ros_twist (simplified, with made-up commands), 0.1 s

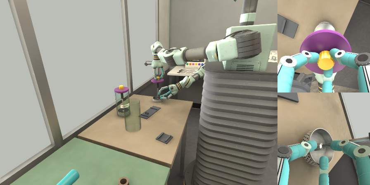R 523 -137 51, 82 30 -49, 53 -73 43, 29, tips 0 -23 146, 19 11 146, -19 12 147. L 553 -129 205, 0 0 -100, 73 -69 0, 23, tips 0 20 146, 9 -12 144, -23 -3 146. Base. Camera 164 1010 520, 42 -84 -34, -90 -43 -5

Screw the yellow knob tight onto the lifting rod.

right_twist: {linear: {x: 0.000, y: 0.000, z: 0.000}, angular: {x: 0.00, y: 0.00, z: 0.00}}
right_gripper: {position: 0.042}
right_thumb: {thumb_x: 0.000, thumb_y: 0.000, thumb_z: 0.000}
right_index: {index_x: 0.000, index_y: 0.000, index_z: 0.000}
right_middle: {middle_x: 0.000, middle_y: 0.000, middle_z: 0.000}
left_twist: {linear: {x: -0.009, y: -0.007, z: 0.000}, angular: {x: 0.00, y: 0.00, z: 0.90}}
left_gripper: {position: 0.008}
left_thumb: {thumb_x: 0.000, thumb_y: 0.000, thumb_z: 0.000}
left_index: {index_x: 0.000, index_y: 0.000, index_z: 0.000}
left_middle: {middle_x: 0.000, middle_y: 0.000, middle_z: 0.000}
cmd_vel: {linear: {x: 0.000, y: 0.000}, angular: {z: 0.00}}
